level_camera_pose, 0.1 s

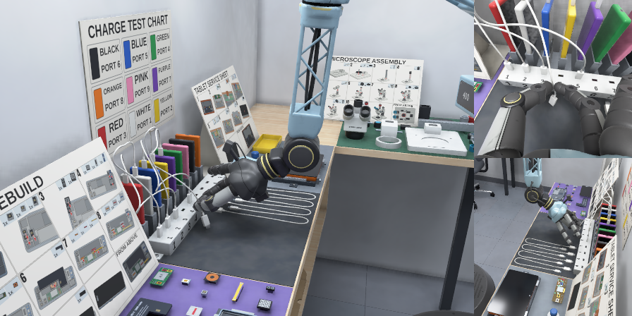R -78 500 1001, -81 56 16, 19 -1 98, 1, tips 0 -13 175, 30 123 159, 0 11 178, -30 125 157. Base. Camera 574, 0 36 93, 100 -1 0
R480625500419556516519499598001t500500500i500500500m500500500r500500500 B500500500

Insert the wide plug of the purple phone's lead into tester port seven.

R477627501419556516519499598000t500502499i500502498m500497499
